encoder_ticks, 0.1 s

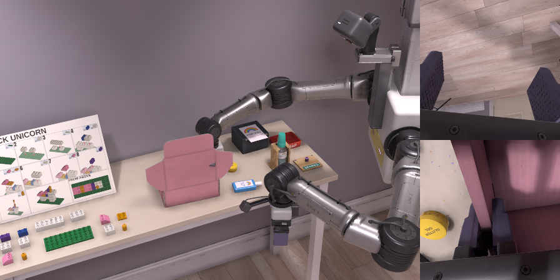R joints 81 13 -91 55 84 -83 -68, 666 -96 56, 0 0 -100, 94 35 0, 9. L joints 90 76 -81 115 94 -98 40, 429 406 215, 0 0 -100, 0 -100 0, 94. Torso joints 314. Base. Camera 506 1574 1281, 8 -83 -55, -100 -7 -4
2969,2199,1016,2676,3007,1107,1275,9,3077,2909,1126,3362,3120,928,2505,94,314,0,0,2048

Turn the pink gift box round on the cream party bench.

2981,2203,1023,2685,3011,1092,1282,6,3077,2908,1127,3361,3120,928,2505,94,314,0,0,2048
